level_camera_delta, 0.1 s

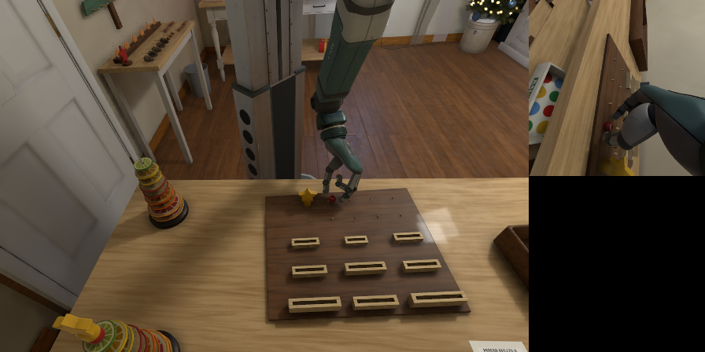R 143 534 447, -39 81 -44, 74 0 -67, 17, tips 15 24 125, 15 69 126, 7 44 74. Base. Camera 564, -5 71 70, 100 7 0

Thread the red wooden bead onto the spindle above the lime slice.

R496508496500502500491t500506500i500494500m500500500 B500500500
